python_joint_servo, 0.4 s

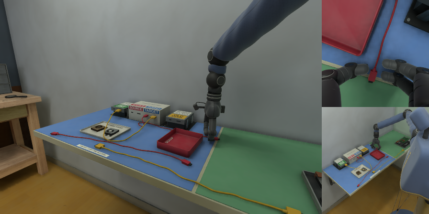R joints 91 79 -117 94 -63 -3 117, 597 -717 8, 2 -1 -100, 98 -21 2, 26, tips 0 -25 158, 15 24 160, -15 23 160. Torso joints 825. Base. Camera -88 -477 332, 97 -2 -26, -1 -100 2
arm.servo_j([1.586, 1.374, -2.050, 1.641, -1.091, -0.046, 2.045])
arm.gripper.move(0.026)
arm.move_thumb(0.000, -0.025, 0.158)
arm.move_index(0.015, 0.024, 0.160)
arm.move_middle(-0.015, 0.023, 0.160)
torso.move(0.825)
base.move(0.000, 0.000, 0.000)

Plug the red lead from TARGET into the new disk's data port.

arm.servo_j([1.575, 1.370, -2.051, 1.638, -1.076, -0.049, 2.044])
arm.gripper.move(0.027)
arm.move_index(0.015, 0.023, 0.160)
